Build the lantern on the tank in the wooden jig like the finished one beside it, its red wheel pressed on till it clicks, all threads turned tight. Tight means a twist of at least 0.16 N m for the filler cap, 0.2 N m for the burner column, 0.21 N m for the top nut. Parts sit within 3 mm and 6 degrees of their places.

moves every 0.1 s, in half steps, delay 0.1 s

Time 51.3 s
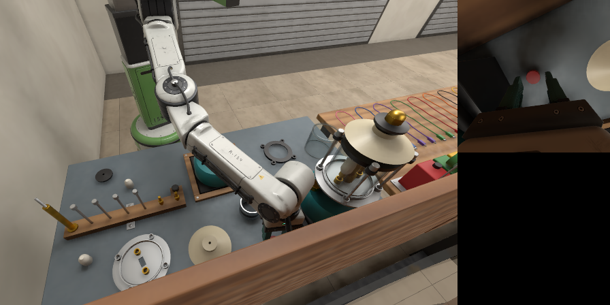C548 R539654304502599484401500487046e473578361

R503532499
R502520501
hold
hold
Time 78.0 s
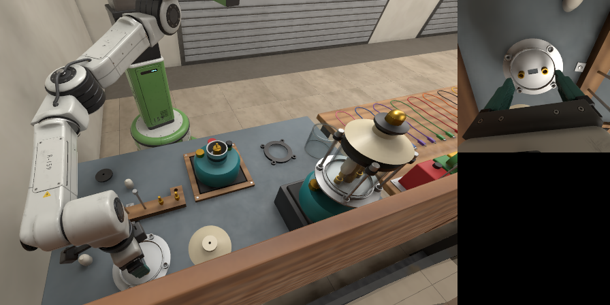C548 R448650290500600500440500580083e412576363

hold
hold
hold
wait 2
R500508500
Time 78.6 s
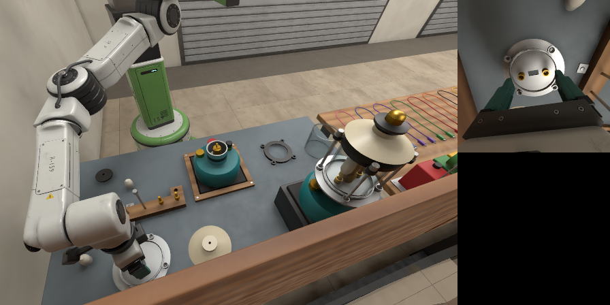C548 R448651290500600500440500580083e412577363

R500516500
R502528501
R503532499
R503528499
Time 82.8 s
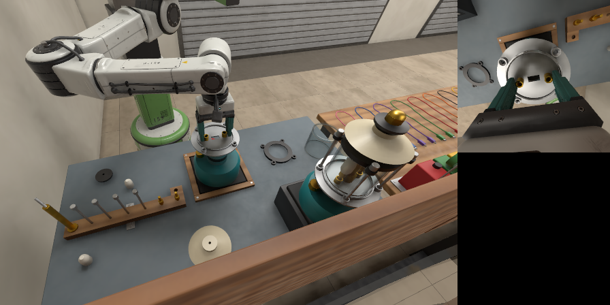C548 R496617369500600500405500469073e414562360

R499514502
R500504500500500500500
hold
hold
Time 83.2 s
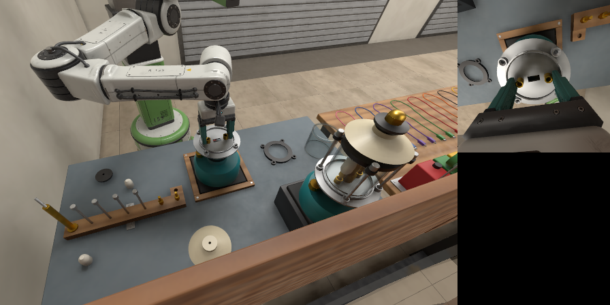C548 R496620370501600500405500468073e414564361

hold
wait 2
R500506500
R500514500
R498518499
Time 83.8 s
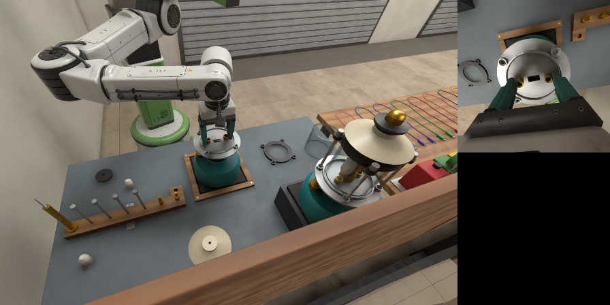C548 R496621369500600500405500468073e414564361

R498518499
R500520500
R502520501
R500518500
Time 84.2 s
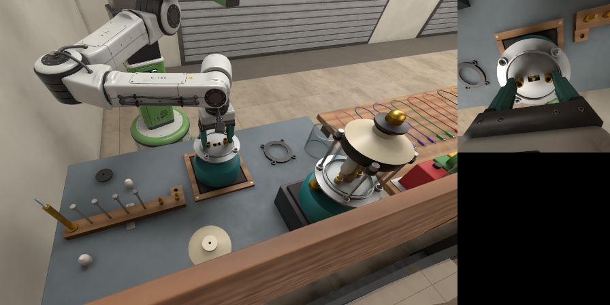C548 R496626369500600500405500468073e414567361

R500514500
R500508500
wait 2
R499500502500500500510
R499500502500500500508
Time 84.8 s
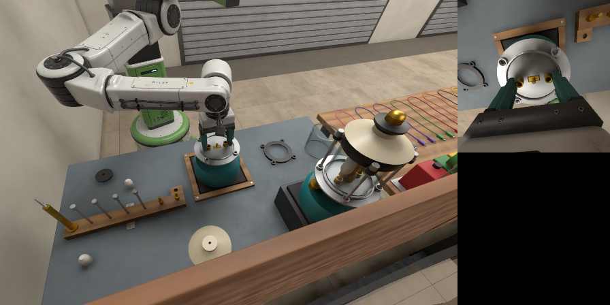C548 R496628369500600500405500468073e414568361

hold
hold
R500500500
hold
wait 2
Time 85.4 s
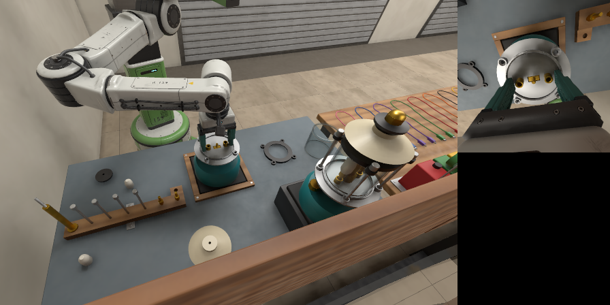C548 R496628369500600500405500468081e414568361

R500488500
R498472499
R493452492
R484442482500500500492
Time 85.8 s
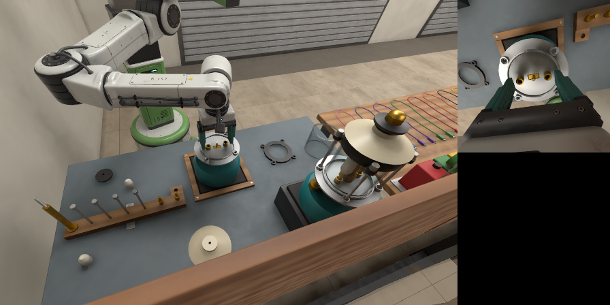C548 R496624369500600500405500468081e414566361

R469456463
R450482446
R434508429500500500492
R425522419500500500492e440514534
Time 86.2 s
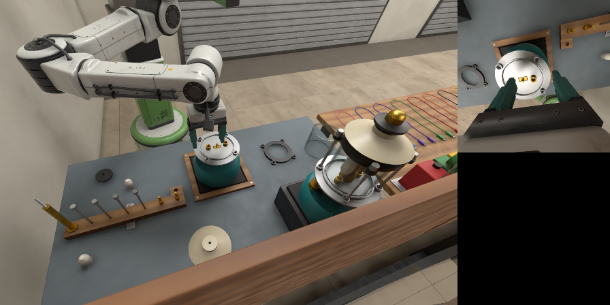C548 R486618358501600500405501468070e404561365

R423530414500500500492e447518533
R424534416499500502492e455520530
R433546427499500502492e467520524
R446560440500500500492e478526519
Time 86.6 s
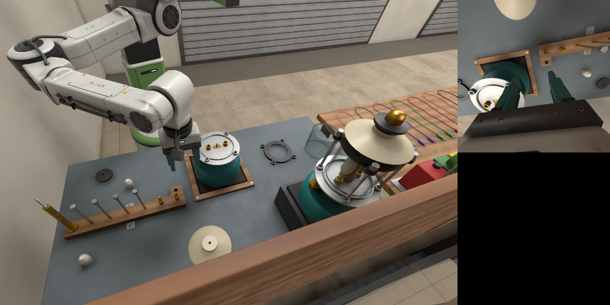C548 R471625341500600500405500468054e394565371

R465566462500500500492e490534513
R481560480497500501492
R493544492497500501492
R497528496498500499492
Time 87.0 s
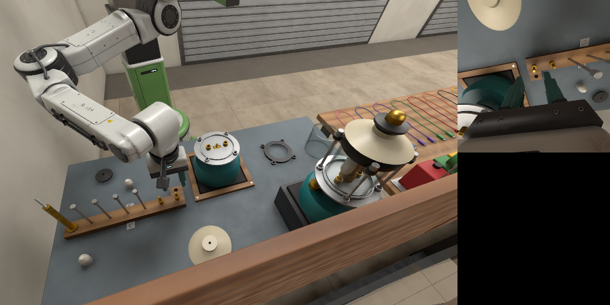C548 R466638335500600500405500468038e393572373

R500514500500500500492
R500504500500500500492
R502498501500500500494
hold
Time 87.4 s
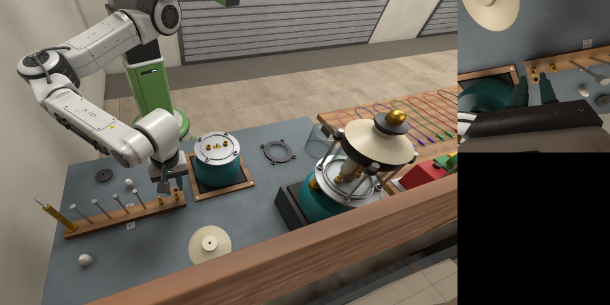C548 R466639335500600500405500468024e393573373

hold
hold
R500508500500500500495
R500520500
R500534500
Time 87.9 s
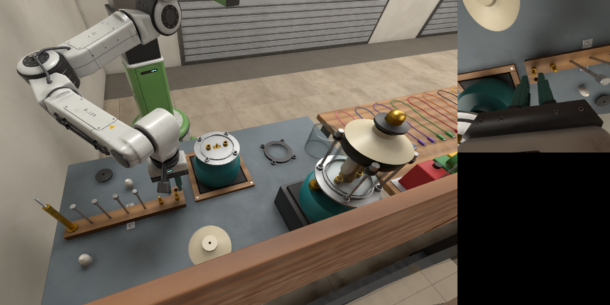C548 R466640335500600500405500468019e393573373

R500538500
R500532500
R502520501
R500510500
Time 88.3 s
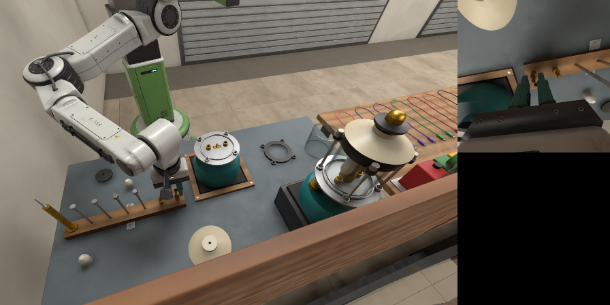C548 R466647335500600500405500468019e394576374

hold
hold
R500498500500500500495
hold
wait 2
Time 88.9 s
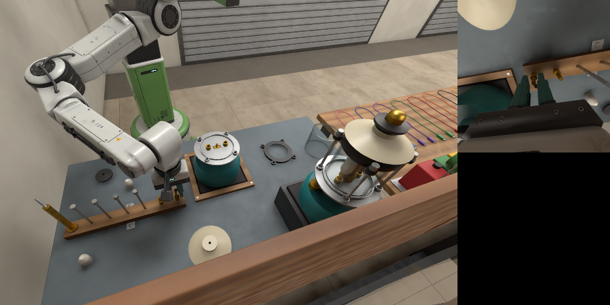C548 R466648335500600500405500468019e394577374

hold
R500500500500500500495
hold
R500500500500500500497
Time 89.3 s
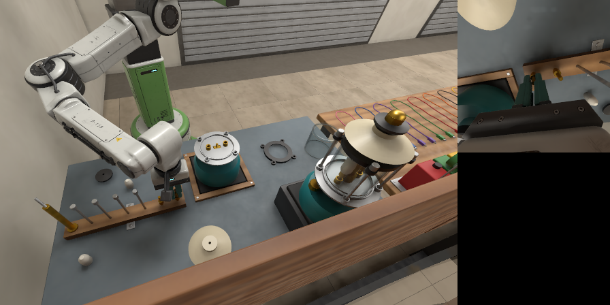C548 R466648335500600500405500468009e394577374

hold
hold
hold
R500498500500500500497
hold
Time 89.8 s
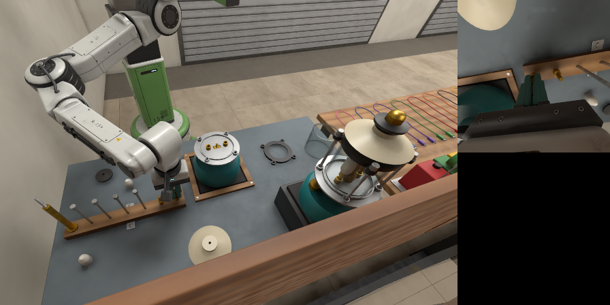C548 R466648335500600500405500468007e394577374

hold
hold
R500486500
R501468503
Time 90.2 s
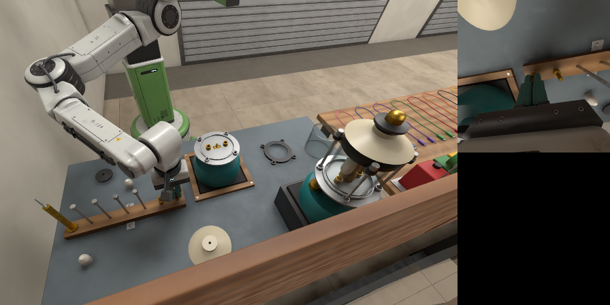C548 R466647335500600500405500468006e394577374

R502442505
R508420511
R522406528
R537402548
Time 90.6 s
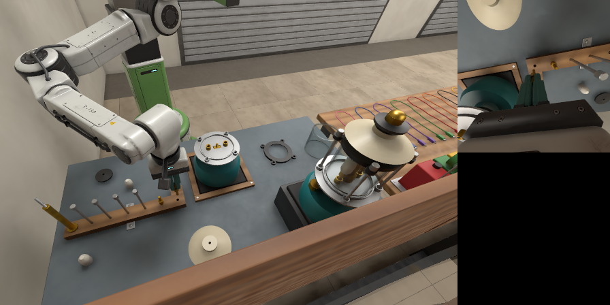C548 R468632338500600500405500468006e393568372

R547408564e517460483
R554414574
R559420578
R557424577
